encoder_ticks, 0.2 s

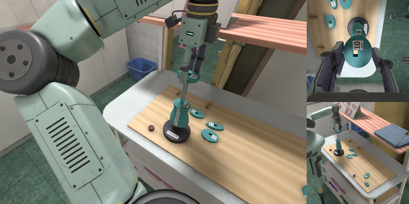R joints -62 120 58 102 52 110 -123, 605 -4 319, 1 0 -100, -92 39 -1, 55. Torso joints 583. Base. Head 13 44. Camera 236 19 537, 71 16 -69, 22 -97 0
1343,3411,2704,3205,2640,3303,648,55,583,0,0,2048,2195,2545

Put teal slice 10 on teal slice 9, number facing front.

1331,3401,2704,3227,2643,3294,645,49,583,0,0,2048,2195,2545
